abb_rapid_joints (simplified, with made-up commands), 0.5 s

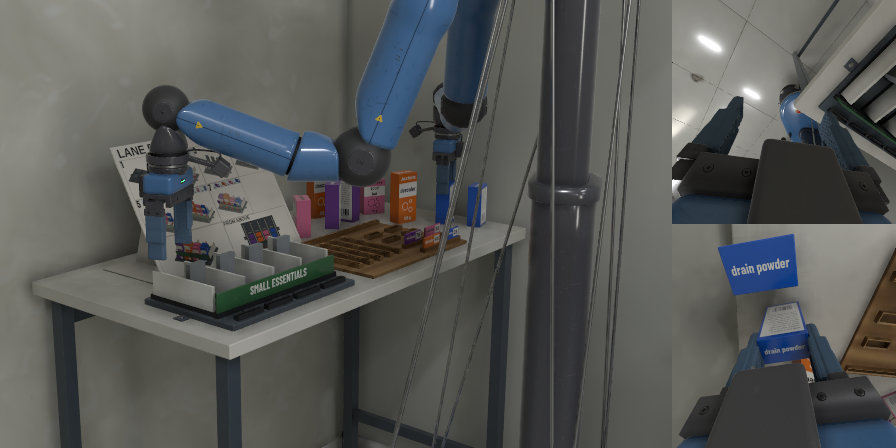R joints 75 16 76 0 -92 110, 194 -655 82, 0 0 -100, 10 100 0, 52. L joints 15 13 97 0 -110 -15, 494 328 175, 0 0 -100, 0 -100 0, 94. Torso joints 832. Base. Camera -195 1865 640, 25 -94 -25, -97 -26 0
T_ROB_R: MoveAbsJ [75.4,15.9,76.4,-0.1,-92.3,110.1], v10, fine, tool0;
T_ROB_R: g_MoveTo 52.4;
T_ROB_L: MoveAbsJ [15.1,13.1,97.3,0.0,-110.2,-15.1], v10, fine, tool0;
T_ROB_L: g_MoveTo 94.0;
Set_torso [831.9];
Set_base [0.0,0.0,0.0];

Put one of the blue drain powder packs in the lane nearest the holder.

T_ROB_R: MoveAbsJ [74.4,13.6,86.9,0.0,-100.4,107.2], v100, fine, tool0;
T_ROB_R: g_MoveTo 43.5;
T_ROB_L: MoveAbsJ [15.2,13.1,97.3,0.0,-110.2,-15.2], v10, fine, tool0;
